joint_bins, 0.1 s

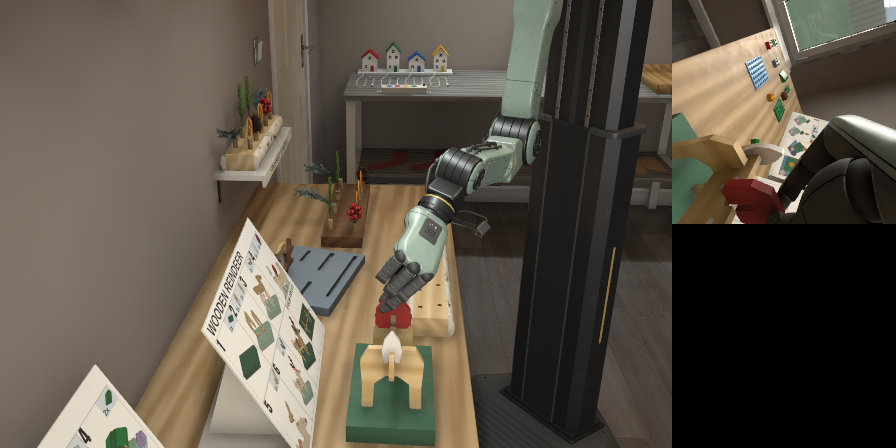R joints -28 11 92 -13 -52 -31, 659 248 215, 49 -33 -81, 62 78 6, 0, tips 19 44 148, 22 67 150, 8 54 76, -13 51 67. Torso joints 822. Base. Camera 1293 1110 834, -48 -78 -41, -85 53 -2

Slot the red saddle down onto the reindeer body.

128 128 125 128 131 129 0 128 128 128 128 128 128 128 128 128 128 128 128 128 128 128 128
